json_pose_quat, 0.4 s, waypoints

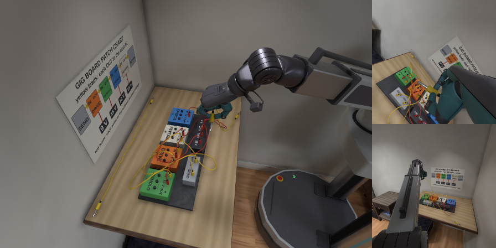R 644 335 420, 5 -17 -98, 96 27 0, 0, tips 20 36 103, 19 60 105, 7 32 70, -8 29 64, -17 31 56. Base. Camera 548 820 902, 25 -64 -72, -94 -35 -1
{"arm": {"position": [0.644, 0.335, 0.420], "rotation": [0.070, 0.601, 0.795, -0.053], "gripper": 0.000, "thumb": [0.020, 0.036, 0.103], "index": [0.019, 0.060, 0.105], "middle": [0.007, 0.032, 0.070], "ring": [-0.008, 0.029, 0.064], "little": [-0.017, 0.031, 0.056]}, "base": [0.000, 0.000, 0.000]}

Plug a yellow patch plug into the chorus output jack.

{"arm": {"position": [0.644, 0.335, 0.419], "thumb": [0.019, 0.040, 0.100], "index": [0.020, 0.054, 0.102], "ring": [-0.008, 0.029, 0.063], "little": [-0.016, 0.031, 0.057]}}
